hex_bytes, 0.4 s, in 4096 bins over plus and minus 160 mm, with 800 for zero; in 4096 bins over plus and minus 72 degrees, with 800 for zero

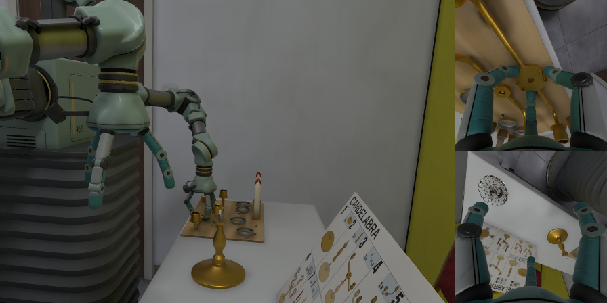R -169 155 536, 0 100 0, 10 0 99, 142, tips 0 -82 147, 71 41 147, -71 41 147. L -73 440 1176, -1 100 0, -99 -1 11, 47, tips 0 32 146, 27 -15 146, -28 -16 146. Base. Camera 464, 1 17 99, 100 -4 0

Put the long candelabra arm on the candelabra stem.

80080080080080080000080080080080080080080080080080080179F800800800C5A800800800800800800800800800800800800
